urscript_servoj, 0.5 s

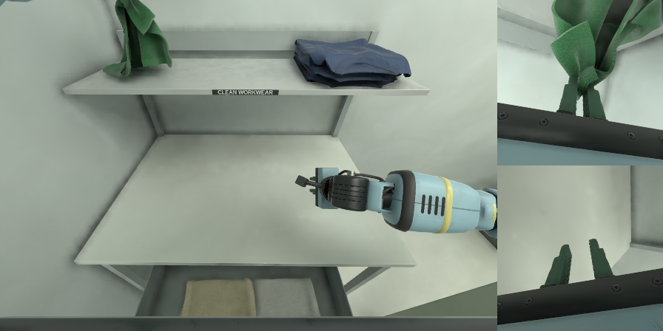R joints 90 51 -96 119 28 -68 -6, 531 -218 960, 71 1 -70, 70 -1 71, 28. L joints 133 17 -86 32 68 -67 -152, 754 303 1430, 83 17 -52, -21 98 -1, 10. Torso joints 487. Base. Head 0 43. Camera 136 0 1416, 73 0 -68, 0 -100 0
servoj([1.5794, 0.8959, -1.6744, 2.0828, 0.4844, -1.1865, -0.1071]) # right
rq_move(190) # right
servoj([2.3220, 0.2894, -1.5025, 0.5533, 1.1902, -1.1653, -2.6542]) # left
rq_move(232) # left
set_torso([0.487])
set_base([0.000, 0.000, 0.0000])
set_head([-0.0002, 0.7488])

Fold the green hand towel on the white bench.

servoj([2.3218, 0.2910, -1.5019, 0.5557, 1.1909, -1.1643, -2.6561]) # left
rq_move(242) # left
